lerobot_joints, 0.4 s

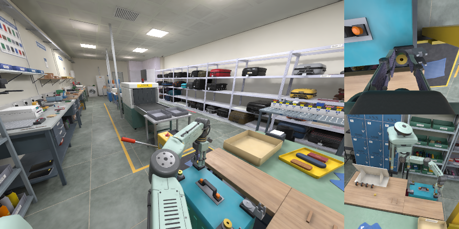R joints -54 104 95 55 -104 -94 -154, 817 292 50, 0 0 -100, 45 89 0, 32. Torso joints 620. Base. Head 37 17. Camera 230 56 536, 76 58 -29, 61 -80 0
{"j1.pos": -54.2, "j2.pos": 104.0, "j3.pos": 94.9, "j4.pos": 55.1, "j5.pos": -104.4, "j6.pos": -94.3, "j7.pos": -154.2, "grip.pos": 27, "t1.pos": 619.9, "forward.pos": 0.0, "left.pos": 0.0, "turn_left.pos": 0.0, "pan.pos": 37.2, "tilt.pos": 16.8}

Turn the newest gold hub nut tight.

{"j1.pos": -54.0, "j2.pos": 103.6, "j3.pos": 94.3, "j4.pos": 54.7, "j5.pos": -103.7, "j6.pos": -94.6, "j7.pos": -146.7, "grip.pos": 13, "t1.pos": 619.9, "forward.pos": 0.0, "left.pos": 0.0, "turn_left.pos": 0.0, "pan.pos": 37.2, "tilt.pos": 16.8}
